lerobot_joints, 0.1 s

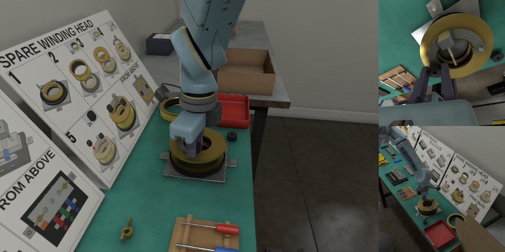R joints 17 37 -29 115 19 42 119, 420 -283 853, 0 1 -100, -27 -96 -1, 24. Torso joints 473. Camera 370 122 1171, 13 -82 -56, -99 -16 -1
{"j1.pos": 17.0, "j2.pos": 36.7, "j3.pos": -28.6, "j4.pos": 114.8, "j5.pos": 19.0, "j6.pos": 41.9, "j7.pos": 119.1, "grip.pos": 33, "t1.pos": 472.8}

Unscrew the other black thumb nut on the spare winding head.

{"j1.pos": 18.4, "j2.pos": 36.4, "j3.pos": -26.6, "j4.pos": 114.6, "j5.pos": 17.0, "j6.pos": 41.4, "j7.pos": 113.8, "grip.pos": 0, "t1.pos": 472.8}
